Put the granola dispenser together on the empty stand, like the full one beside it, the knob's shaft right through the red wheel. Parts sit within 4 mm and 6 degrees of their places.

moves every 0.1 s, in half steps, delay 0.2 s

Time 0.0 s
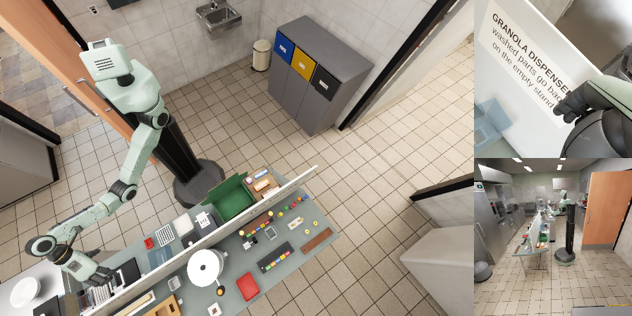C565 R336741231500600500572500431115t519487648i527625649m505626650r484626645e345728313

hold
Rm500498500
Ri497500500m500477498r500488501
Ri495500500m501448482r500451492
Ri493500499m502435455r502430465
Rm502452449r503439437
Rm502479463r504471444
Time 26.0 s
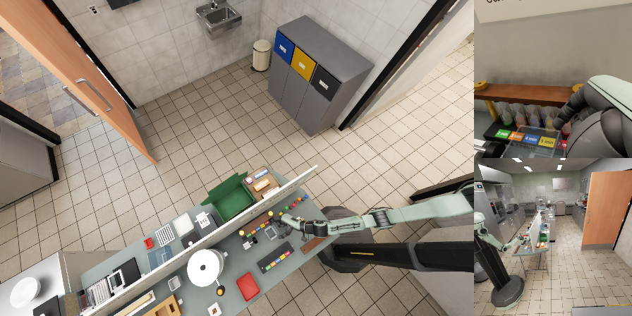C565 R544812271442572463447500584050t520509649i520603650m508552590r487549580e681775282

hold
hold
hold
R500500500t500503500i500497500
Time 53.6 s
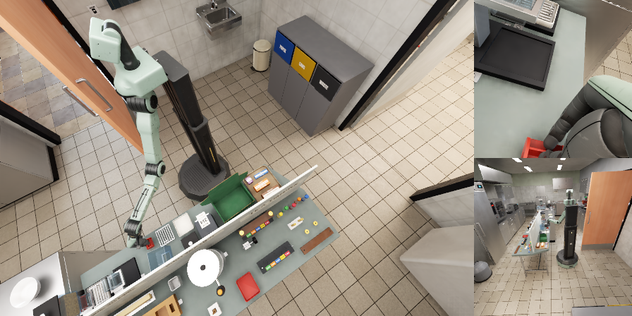C565 R339825252532594489409527470000t520543648i522566651m508553590r487548580e362765357

Rt501512496i502490495m500499496r500500497
R500498500t501518494i502486493r500500496
R500492500m500500496
R498474498t501514496m500500496r500500496
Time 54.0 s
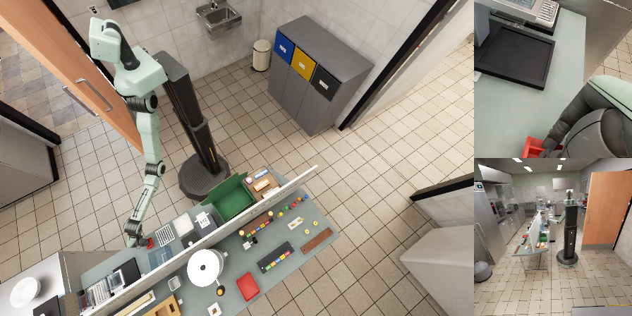C565 R339825252532594489409527470000t520546648i523563649m508552587r487548578e362765357

R496458498i503485494m500500496
R488436494500500502500m500500496r500500497
R478418487498500506500m500500496r500501497
R465404479496500508500
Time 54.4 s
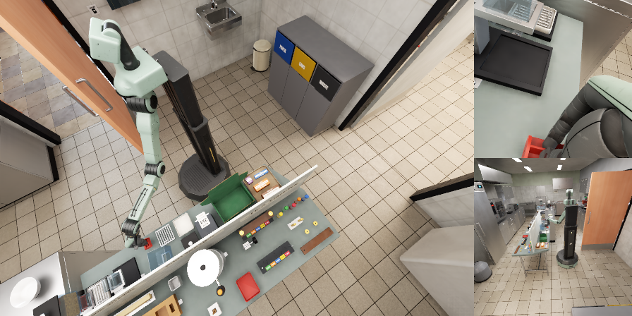C565 R338819252532594489409527470000t520547648i523563649m508552582r487548574e362764356

R453402476498500510500i502484493m500500496r500501497
R447400472496500510500
R445398472496500510500m500501498r500501497
R445400474496500510500
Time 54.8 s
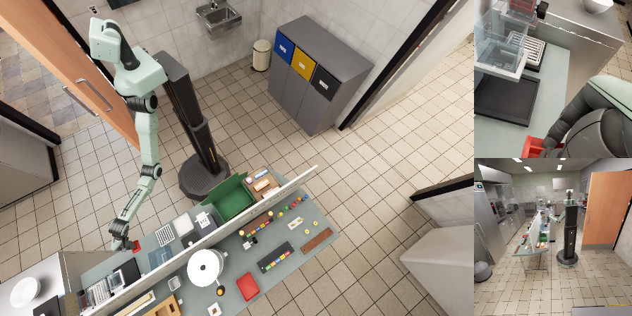C565 R329798247525596486407520469000t520547648i523563650m508552578r487549570e359760351

R445400472494500510500t502513495m500502499r500501498
R445400472494500510500
R443400472494500510500
R443402474494500510500
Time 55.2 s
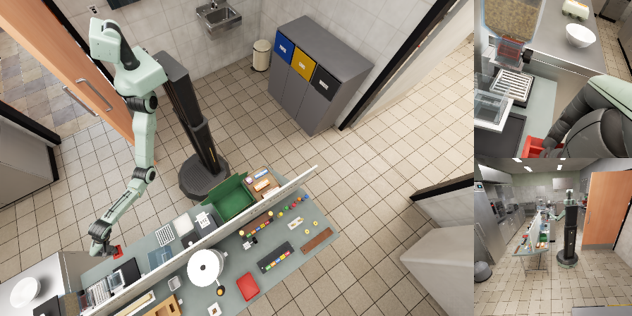C565 R317776241518597482406512469000t520547648i523563649m508554576r487550568e354752343

R445402474494500510500
R445402476494500510500
R447404476492500510500
R453414480494500510500
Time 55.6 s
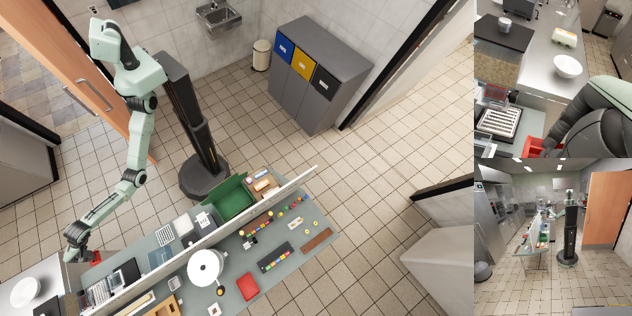C565 R304754235512597478405504468000t520547648i523563649m508554576r487551567e348740335

R461428484494500508500
R474452487496500506500
R486474493
R494488498498500502500
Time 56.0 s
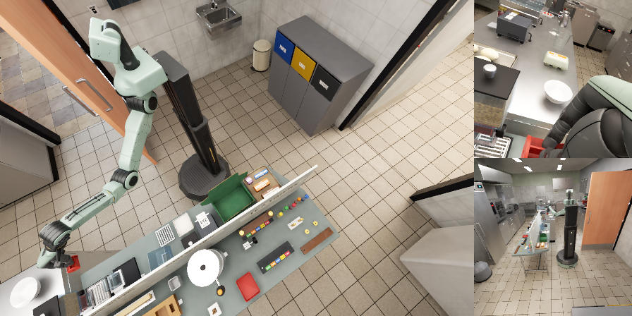C565 R294737230506596473405497468000t520547648i523563649m508554576r487551567e343729329

hold
hold
hold
R500500500
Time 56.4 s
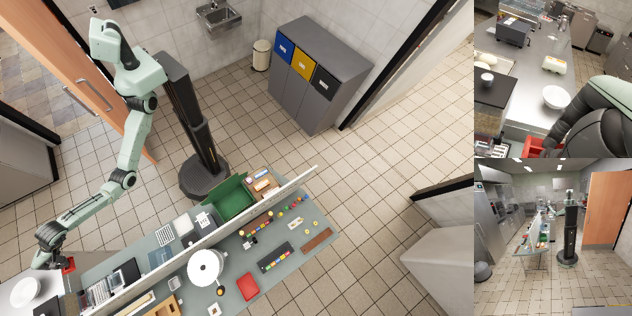C565 R293734229505596473405496468000t520547648i523563649m508554576r487551567e342727328

hold
R500502500
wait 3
R500502500i502485494r500501500
R500510500e500510500
R500524502e500524500
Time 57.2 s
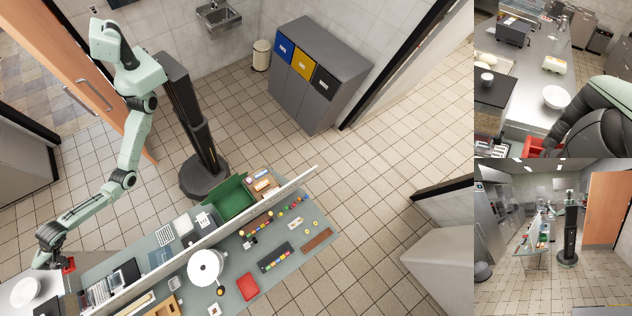C565 R293735229505596473405495468000t520547648i523563649m508554576r487551567e342727328

R500538500e500536500
R500548500e500544502
R500546500e500544502
R500540500e500540500
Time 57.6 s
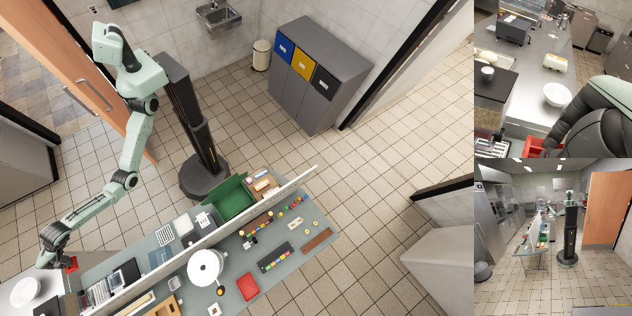C565 R293740230505596473405496468000t520547648i523563650m508554576r487552567e342732328

R500536500e500538498
R500538500e500540498
R500542500e500542500
R500538500e500538500
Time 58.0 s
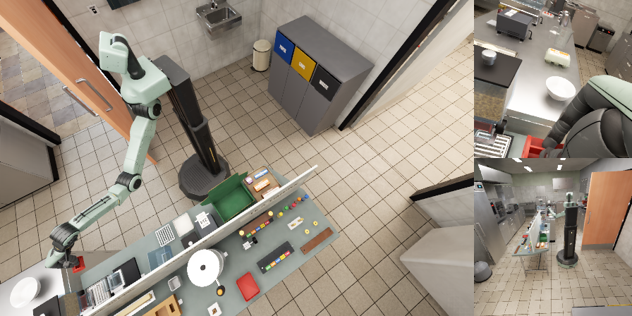C565 R293750229505596473405496468000t520547648i523563650m508554576r487552567e342741329

R500536502e500536500
R500534502t503514495e500536500
R500536500e500536500
R500534500e500534498
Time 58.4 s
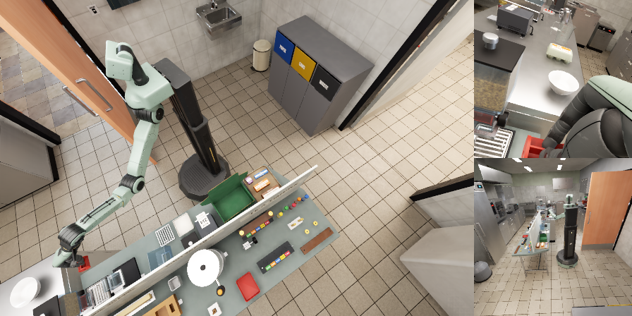C565 R293758229505596473405495468000t520547648i523563650m508554576r487552567e342750329

R500532500e500534498
R500530500e500534498
R500522500e498528496
hold
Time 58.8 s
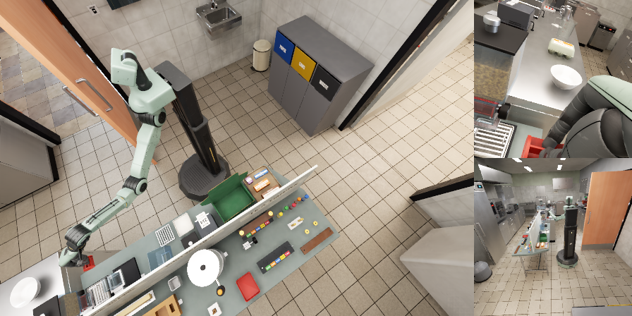C565 R293766229505596473405496468000t520547648i523563650m508554576r487552567e342758329

hold
hold
hold
hold
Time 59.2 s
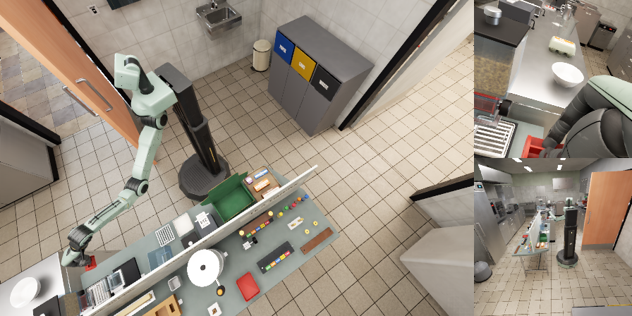C565 R293769229505596472405495468000t520547648i523563650m508554576r487552567e342761328

R506500494
R515496485
R531488467500502500500
R548482452
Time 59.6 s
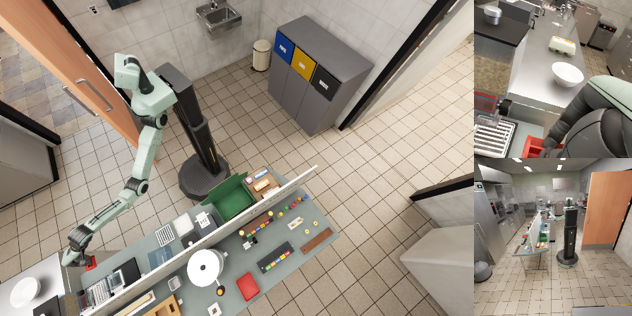C565 R293769229505596473405496468000t520547648i523563650m508554576r487552567e342761328

R562478438
R567478435500502502500
R558484442
R548494454
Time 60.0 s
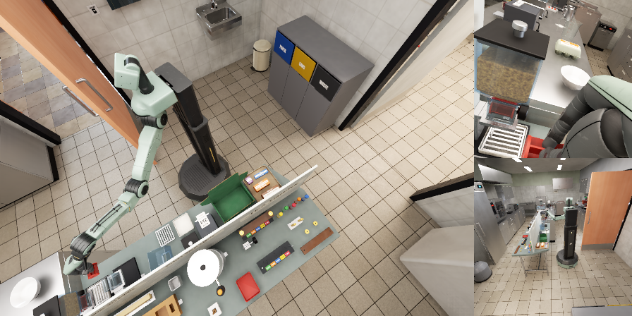C565 R303766219505596473405496469000t520547648i523563650m508554576r487552567e347752322

R529510471
R515522485
R504524494
R500518498
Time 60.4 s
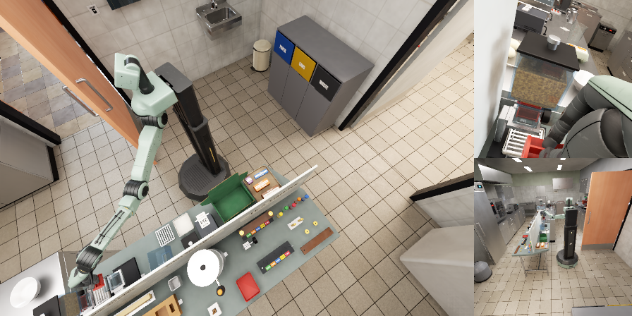C565 R314765209504596473405495470000t520547648i523563650m508554576r487552567e354741317

R500510500
R500502500
hold
hold
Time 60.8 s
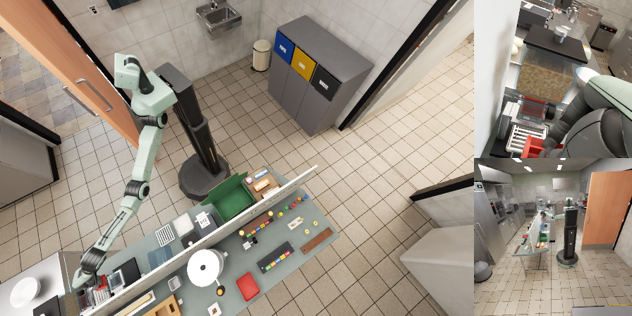C565 R314769208504596473405495470000t520547648i523563650m508554576r487552567e354743317

hold
R502504498
R502510496
R504516492500498500500
R504518490
R504518494500498500500
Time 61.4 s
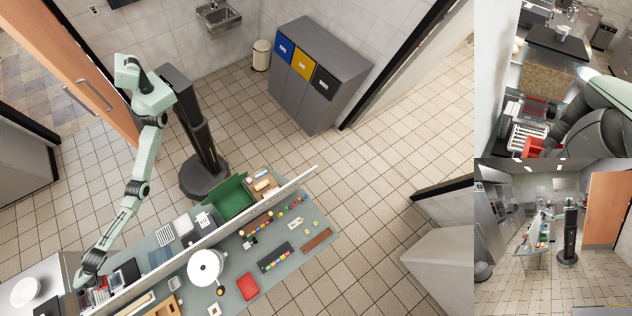C565 R315770207504596473405495470000t520547648i523563650m508554576r487552567e354743317

R502516498
R502516500
R500516500
R500520500
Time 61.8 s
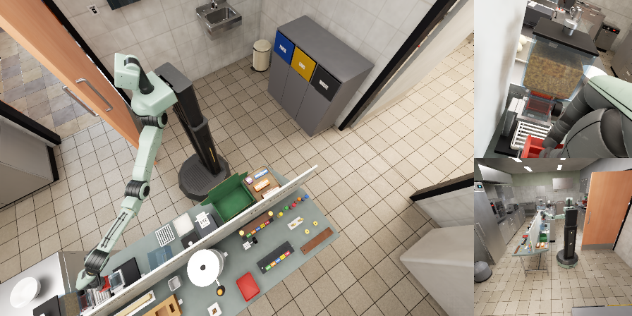C565 R315774206504596473405495468000t520547648i523563650m508554576r487552567e355743317

R500524500
R500528500
R500530500
R500530502
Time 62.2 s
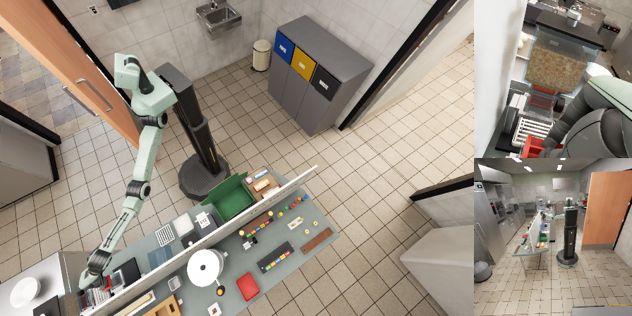C565 R315778206504596473405495468000t520547648i523563650m508554576r487552567e355745318

R500530502
R500526500
R500522500
R500512500
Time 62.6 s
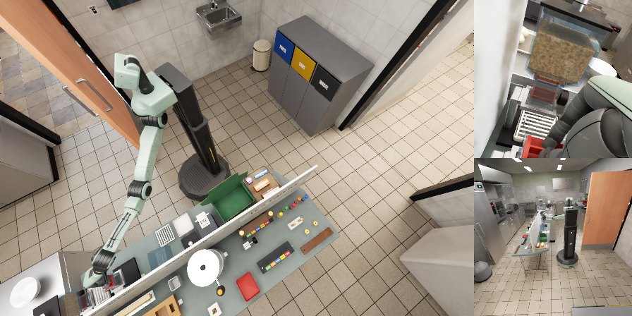C565 R315785206504596473405495468000t520547648i523563650m508554576r487552567e355747319

R500506500
R500502500
hold
hold
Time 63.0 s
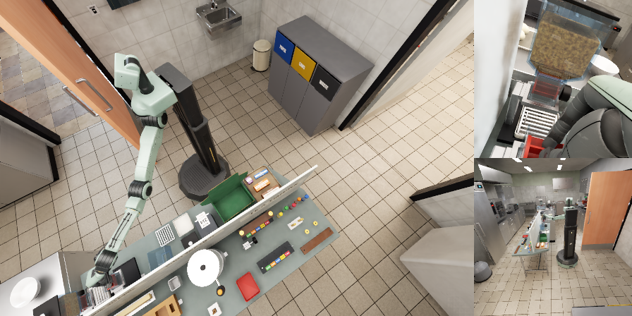C565 R315788206504596473405495468000t520547648i523563650m508554576r487552567e355748319

Rt501507498i501493497
Rt501500500i500499500
Rt500499500i500501500
Rt500499500
Rt500499500i500501500
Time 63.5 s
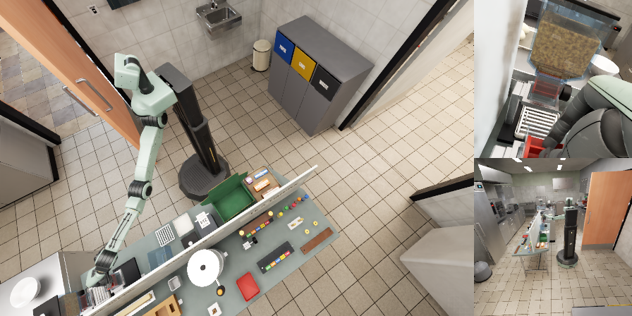C565 R315788206504596473405495468000t520546648i523564650m508554576r487552567e355748319

hold
R500500502t500498500
Ri500500499
R500498500t500497500
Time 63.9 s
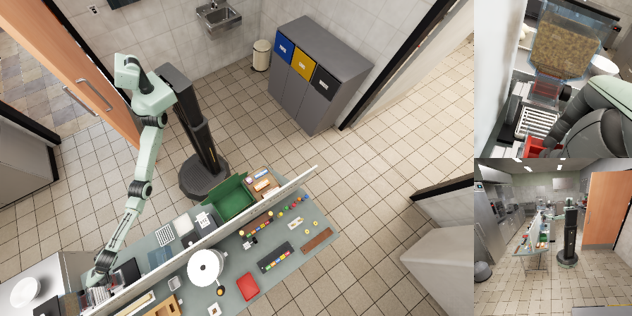C565 R315788206504596473405495468000t520546648i523565650m508554576r487552567e355748319

R500494502
R500488504
R498478506
R496472506t499500500i499501500m500498513r500497512
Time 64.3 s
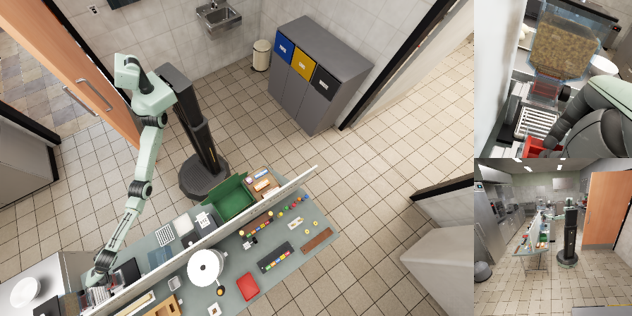C565 R315787206504596473405495468000t520544647i523565649m508554576r487552567e355748319

R496476506t500505499i500496499m500498511r500497509
R496486504t500510497i501491497m500499505r500499504
Rt499499501i499504501m500500504r500500504
Ri499507502
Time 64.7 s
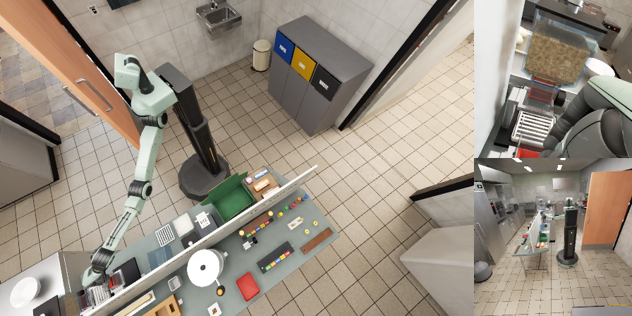C565 R315782207504596473405495468000t520546647i522564649m508552586r487549576e355749319

hold
R500498500t500498501
hold
hold
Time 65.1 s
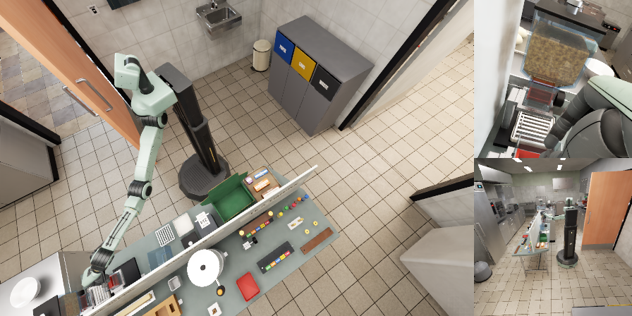C565 R314782207504596473405495468000t519544648i522569650m508552589r487549580e355749319

R500498500
hold
hold
hold
R502496504500500502500t500497500i499503500
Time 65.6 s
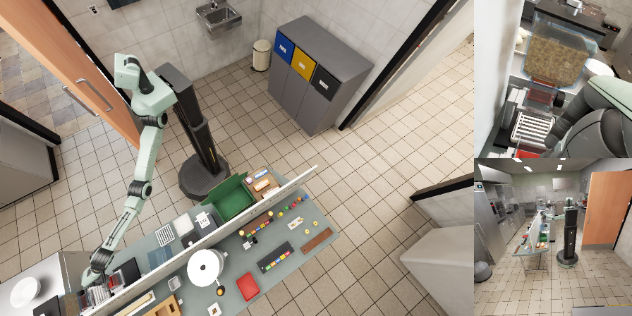C565 R315782207504596473405495468000t519543649i522569650m508552589r487549580e355748319

R506494508498500502500t500494500i499507500
R511490518496498504500t500490500i499510500
R519486531494498506500t501489500i499511500
R526486541492498506500t501488500i499511500
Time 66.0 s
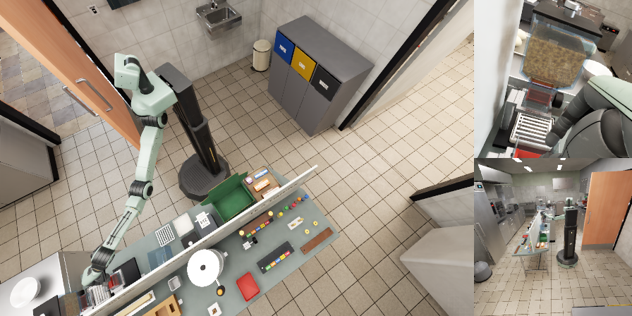C565 R315781208503596472405494468005t519539649i521573650m508552589r487549580e355751320

R532490547492496504500t500489500i499511500
R538496554492496502500t500488500i499511500
R544504560492496500500t500488500i500512500
R550512564492496498500t500488500i500511500
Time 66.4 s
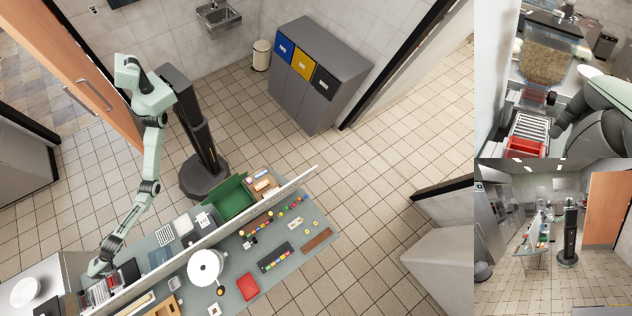C565 R321778217500594465406488467025t520525649i520587650m508552589r487549580e359766326

R559522572494494496500t500489500i500511500
R567532583494492492500t500489500i500511500
R571540585494492490500t500489500i500511500
R573544585494492490500t500488500i500511500
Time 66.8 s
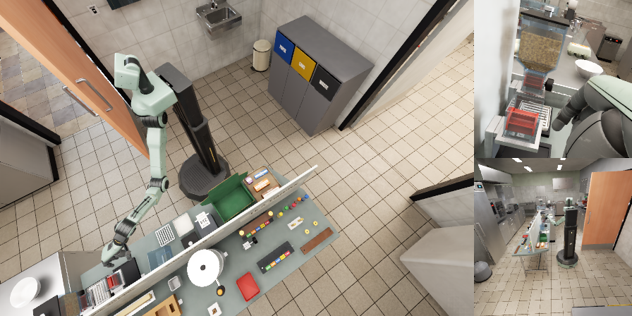C565 R333781232503591460408487464046t519511649i520601650m508552589r487549580e364782338

R573546585494492490500t500488500i500511500
R573548585496492490500t500488500i500511499
R573546583496492492500t500490499i500509498
R573546583496492492500
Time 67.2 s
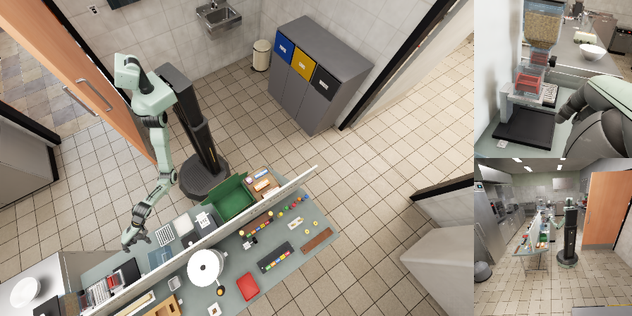C565 R349790251512588455409492460069t519496649i520616650m508552589r487549580e369799355

R573546583496492492500i500503499
R573546585496494492500
R573546585496494492500
R571546583496492492500
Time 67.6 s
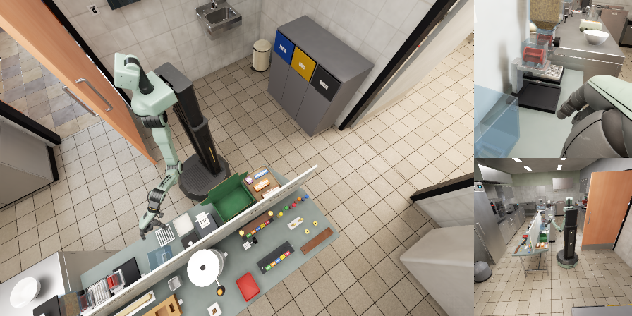C565 R365800269519586452411495455080t519488648i519623649m508552589r487549580e374810375

R571544583496492492500
R569542583496494492500
R561538574498494494500
R554532562498494494500
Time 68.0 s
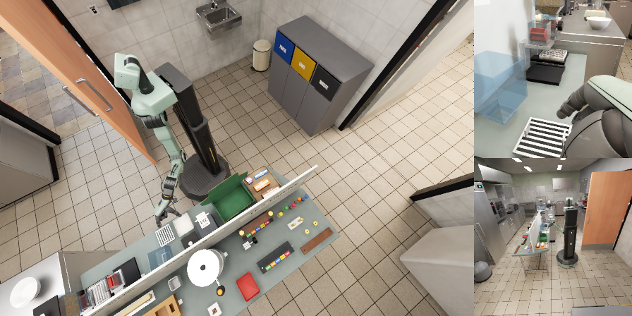C565 R380809288525583450413497451080t519488648i519624649m508552589r487549580e375816398

R536524541498494494500
R521516525
R510508510
R504502502
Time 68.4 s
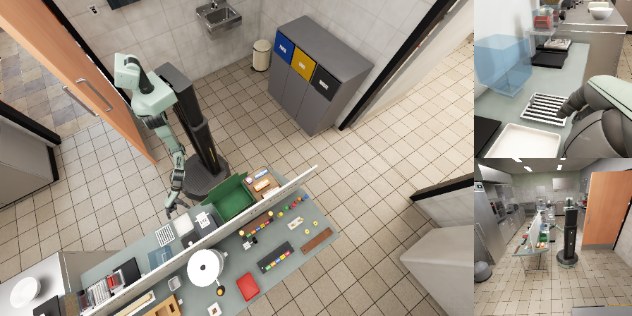C565 R390815300530581449414499448080t519488648i519624649m508552589r487549580e372817414

hold
hold
hold
hold
R502500500
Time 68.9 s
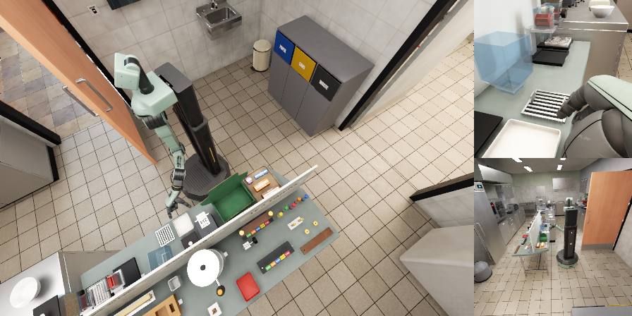C565 R391815300531581450415500448080t519488648i519624649m508552589r487549580e371817416

R502502500
hold
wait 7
R500508490
R499516478
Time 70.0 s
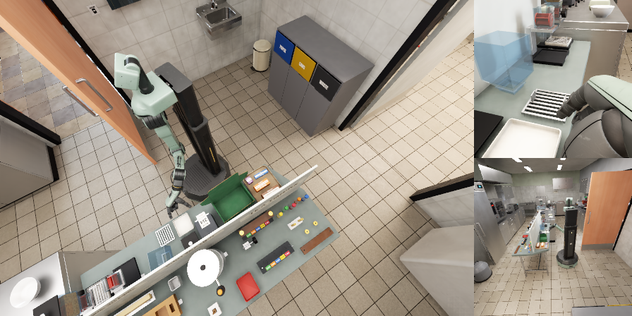C565 R391815300531581450415500448080t519488648i519624649m508552589r487549580e371817416

R498530462
R498544448
R498548446
R502544452
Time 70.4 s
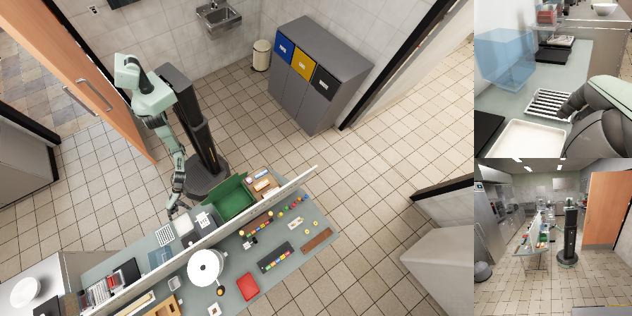C565 R391819296531581450415500448080t519488648i520624649m508552589r487549580e372817414

R505538464
R509530476
R506520488
R504514494
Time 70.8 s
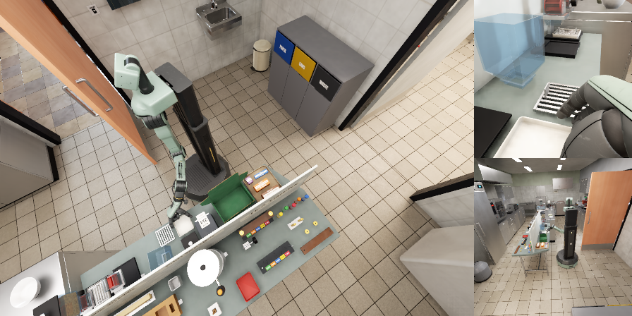C565 R391829285531581450415500448080t519488648i520624649m508552589r487549580e373817409

hold
hold
hold
R500500500
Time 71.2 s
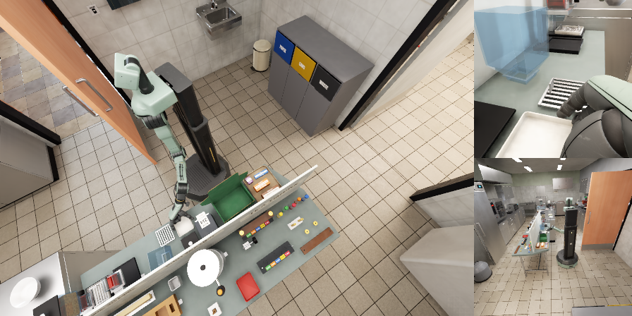C565 R392832283531581450415500448080t519488648i520624649m508552589r487549580e374817408

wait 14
Rt500504501i500494502
Rt500507501i500490502
Rt500507501i500491501
Rt500503501i500498501
Rt500511503i500492502m500500498r500500498
Rt500518503i500483503m500500496r500500496
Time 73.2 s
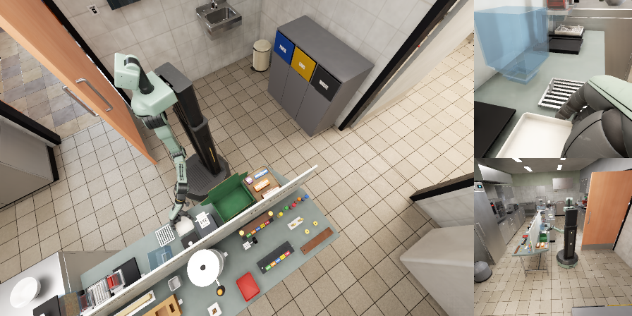C565 R392832283531581450415500448074t519491648i519618650m508552589r487549580e374817408

R500500500t500521503i501479503
R500496500m500500496r500500496
R500490500m500500496r500500497
R494474498m500500496r500500497
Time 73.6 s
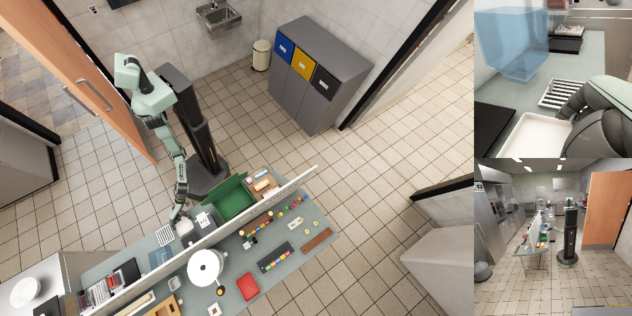C565 R392832283531581450415500448073t520493649i519617650m508552586r487549576e374817408

R486460495498500500500t501520503m500500496r500501497
R463450487494502502500
R437446477492504504500m500500496r500501497
R413452469494506504500
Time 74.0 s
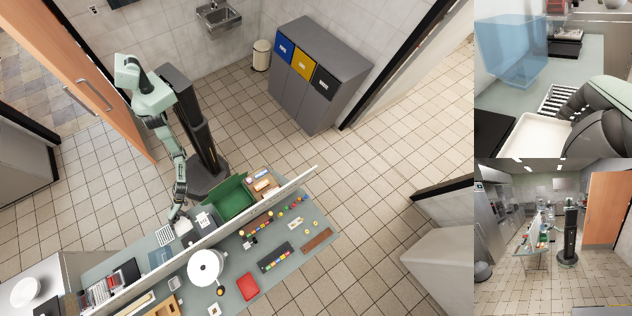C565 R391827283531581449415500448073t519493649i520618650m508552581r487549573e374817406

R398464460496506504500m500501497r500501497
R392476454496506504500
R388486452498508504500
R388494450502506502500m500501499r500501499
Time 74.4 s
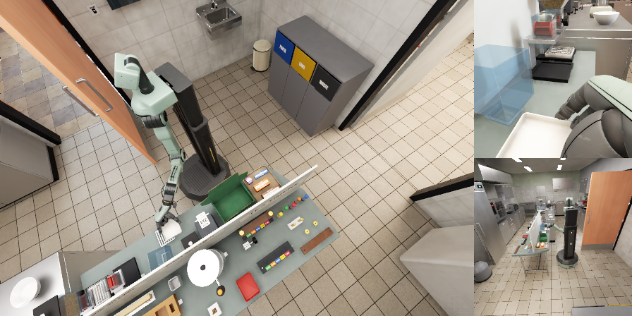C565 R373817276527579445413495451073t519493649i520618650m508553577r487550569e373816400

R390500446502504502500
R392506440502504502500
R394508436504502500500
R397510432
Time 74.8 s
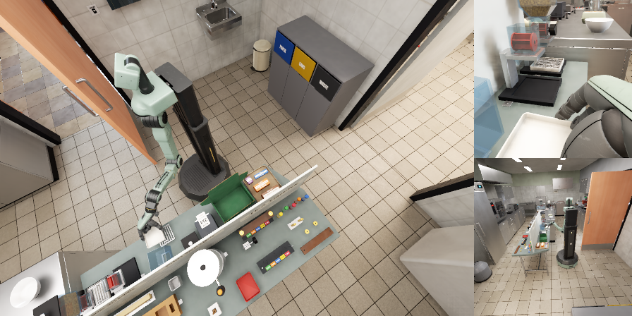C565 R349815264524580445412495454073t519493649i520618650m508554576r487551568e369814389

R401512428502500500500
R405514422502498500500
R409514418500498498500
R419512421500496498500
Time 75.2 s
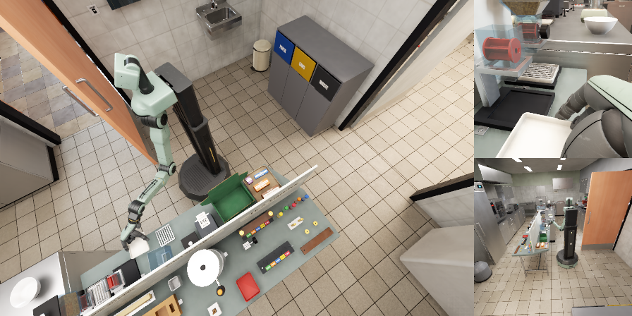C565 R326817250525581447412496453073t519493649i520618650m508554576r487552568e360808373

R431512425500496498500
R451512432500496498500
R474514439502496498500
R498514448
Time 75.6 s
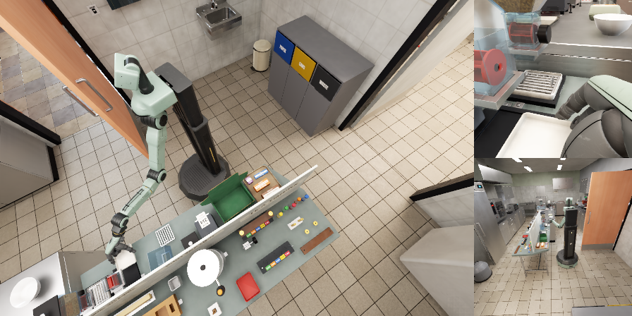C565 R308820232528581449413499450073t519493649i520618650m508554576r487552568e348797357

R516514455500500500500
R521514467
R519510477
R513506486
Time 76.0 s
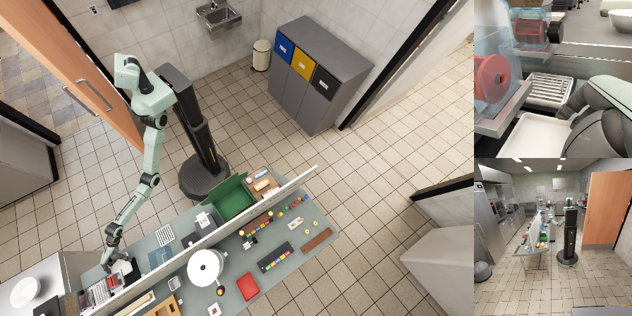C565 R306823221531581450415501448073t519493649i520618650m508554576r487552568e345788347

hold
hold
hold
R502502496
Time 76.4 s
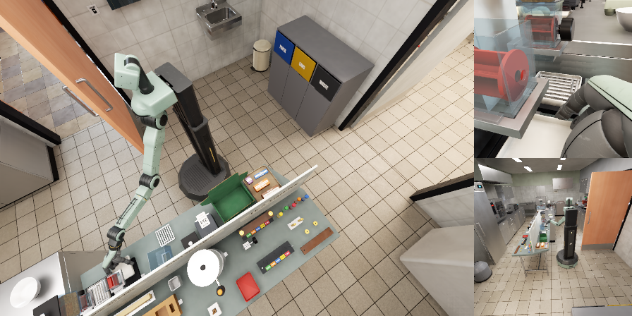C565 R308825217530581450414500448073t519493649i520618650m508554576r487552568e345786345

R506502490
R511504482
R513504478502500500500
R513506478
R511506482
